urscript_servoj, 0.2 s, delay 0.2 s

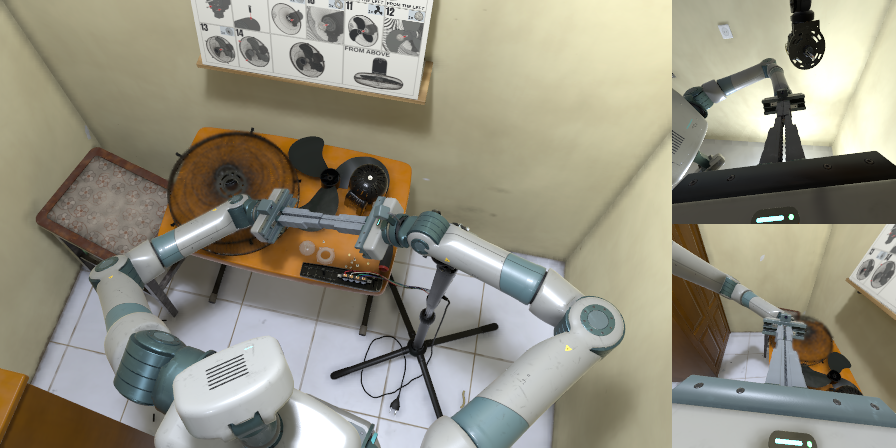R joints 87 32 -92 115 -81 28 -14, 525 116 1029, 0 87 -49, 100 0 -1, 1. L joints 26 46 -43 98 -4 62 -110, 525 140 1017, 0 -87 50, 100 0 -1, 5. Torso joints 678. Base. Camera -2 -182 2259, 39 20 -90, 41 -91 -3
servoj([1.5213, 0.5598, -1.6029, 2.0119, -1.4139, 0.4953, -0.2507]) # right
rq_move(253) # right
servoj([0.4551, 0.8016, -0.7465, 1.7075, -0.0659, 1.0741, -1.9224]) # left
rq_move(244) # left
set_torso([0.678])
set_base([0.000, 0.000, 0.0000])

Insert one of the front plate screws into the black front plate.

servoj([1.5275, 0.5576, -1.6073, 2.0139, -1.4245, 0.4961, -0.2415]) # right
rq_move(219) # right
servoj([0.4547, 0.8016, -0.7463, 1.7071, -0.0655, 1.0751, -1.9225]) # left
set_base([0.000, 0.000, -0.0003])
